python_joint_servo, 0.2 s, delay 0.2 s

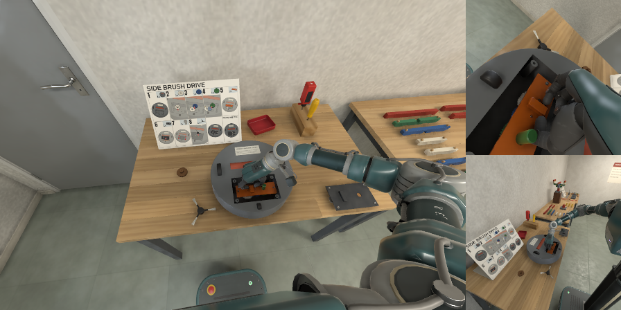R joints 52 55 -82 96 104 -49 -69, 432 -129 839, -2 3 -100, -5 100 3, 10, tips 18 29 106, 19 65 108, 7 44 65, -10 43 58, -22 42 52. Torso joints 780. Base. Camera 126 -15 1492, 58 -8 -81, -14 -99 0
arm.servo_j([0.907, 0.956, -1.432, 1.682, 1.813, -0.860, -1.204])
arm.gripper.move(0.010)
arm.move_thumb(0.018, 0.029, 0.106)
arm.move_index(0.019, 0.065, 0.108)
arm.move_middle(0.007, 0.044, 0.065)
arm.move_ring(-0.010, 0.043, 0.058)
arm.move_little(-0.022, 0.042, 0.052)
torso.move(0.780)
base.move(0.000, 0.000, 0.000)

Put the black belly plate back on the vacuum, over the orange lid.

arm.servo_j([0.929, 0.978, -1.420, 1.722, 1.811, -0.883, -1.169])
arm.gripper.move(0.011)
arm.move_index(0.018, 0.065, 0.108)
arm.move_middle(0.007, 0.044, 0.073)
arm.move_ring(-0.010, 0.041, 0.064)
arm.move_little(-0.022, 0.040, 0.058)
